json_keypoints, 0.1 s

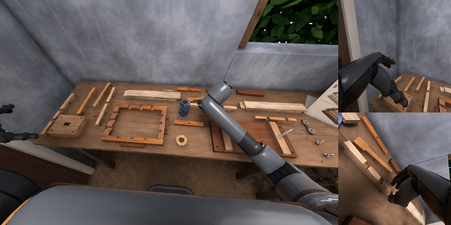R 577 -236 65, -2 -40 -92, 100 -5 0, 26, tips 17 26 124, 25 68 125, 6 68 125, -13 40 67. L 290 490 250, 74 -15 -66, -53 -73 -42, 96, tips 17 13 122, 29 -106 123, 6 -107 125, -13 -40 67. Base. Head 4 54. Camera 123 5 582, 59 4 -81, 7 -100 0
{"right": {"points": [579.5, -187.6, 174.6, 554.3, -234.6, 64.7, 600.1, -237.1, 64.8], "thumb": [16.6, 25.6, 123.6], "index": [25.4, 68.1, 124.8], "middle": [5.6, 68.1, 124.5], "ring": [-13.1, 40.5, 66.9]}, "left": {"points": [202.0, 508.1, 329.4, 259.4, 447.2, 225.6, 321.2, 532.1, 274.9], "thumb": [16.8, 13.0, 121.8], "index": [29.1, -106.0, 123.5], "middle": [5.6, -106.9, 124.6], "ring": [-13.1, -40.0, 67.1]}, "base": [0.0, 0.0, 0.000], "head": [0.070, 0.943]}

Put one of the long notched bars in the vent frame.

{"right": {"points": [590.2, -176.8, 169.5, 564.6, -223.6, 59.5, 610.4, -226.4, 59.7], "thumb": [16.6, 25.5, 123.7], "index": [25.2, 68.1, 125.0], "middle": [5.6, 67.7, 124.8], "ring": [-13.1, 40.5, 67.0]}, "left": {"points": [202.3, 508.2, 329.2, 259.7, 447.4, 225.4, 321.5, 532.3, 274.7], "thumb": [16.9, 12.7, 121.9], "ring": [-13.0, -40.0, 66.9]}, "base": [0.1, 0.0, 0.000], "head": [0.072, 0.942]}
